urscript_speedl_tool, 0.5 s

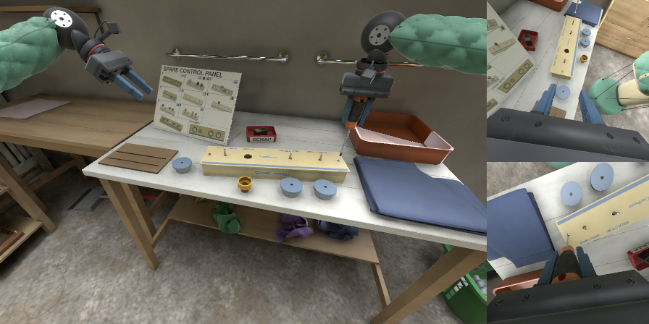R 319 235 535, 0 100 0, -95 0 31, 33. L -286 167 570, 70 71 -6, -9 0 -100, 44. Base. Camera 439, 0 59 81, 100 0 0

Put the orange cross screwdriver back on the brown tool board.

speedl(in_tool([0.014, 0.049, -0.064, -0.13, 0.01, -0.29]), a=5) # right
rq_move(255) # right
speedl(in_tool([-0.001, 0.001, -0.001, 0.00, 0.00, 0.00]), a=5) # left
rq_move(152) # left
set_base([0.000, 0.000, 0.000])
